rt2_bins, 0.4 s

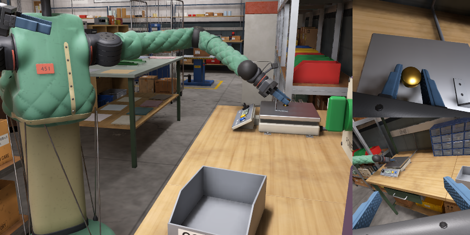R 709 -123 401, 18 94 -28, 97 -21 -8, 110. L 629 822 93, 67 47 -57, 57 -82 0, 32. Camera 1616 -287 401, -84 49 -26, 50 86 -1

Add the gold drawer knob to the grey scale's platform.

0 128 128 128 128 128 128 0 128 128 128 128 128 128 105
